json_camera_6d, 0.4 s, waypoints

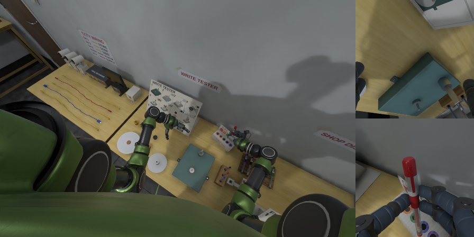R 356 96 856, -6 -39 92, 100 2 8, 7, tips 0 -13 145, 12 11 146, -12 12 147. L -3 104 899, 35 67 66, 94 -29 -20, 126, tips 0 75 145, 12 -74 147, -12 -74 147. Base. Camera 977, 0 -50 -87
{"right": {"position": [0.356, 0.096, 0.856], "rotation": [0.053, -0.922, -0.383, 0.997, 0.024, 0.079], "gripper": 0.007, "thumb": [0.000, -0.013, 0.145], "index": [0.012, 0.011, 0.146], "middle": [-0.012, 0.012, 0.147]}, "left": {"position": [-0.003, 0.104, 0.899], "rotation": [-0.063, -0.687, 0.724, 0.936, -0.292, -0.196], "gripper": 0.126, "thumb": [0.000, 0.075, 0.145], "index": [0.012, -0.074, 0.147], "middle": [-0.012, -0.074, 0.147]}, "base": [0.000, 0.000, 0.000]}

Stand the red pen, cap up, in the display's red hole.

{"right": {"position": [0.301, 0.054, 0.881], "rotation": [-0.052, -0.729, -0.683, 0.982, -0.162, 0.098], "gripper": 0.000, "thumb": [0.000, -0.006, 0.143], "index": [0.012, 0.006, 0.144], "middle": [-0.012, 0.005, 0.144]}, "left": {"position": [-0.003, 0.104, 0.899], "rotation": [-0.063, -0.687, 0.724, 0.936, -0.292, -0.195], "gripper": 0.126, "thumb": [0.000, 0.074, 0.146], "index": [0.012, -0.074, 0.147], "middle": [-0.012, -0.074, 0.147]}, "base": [0.000, 0.000, 0.000]}
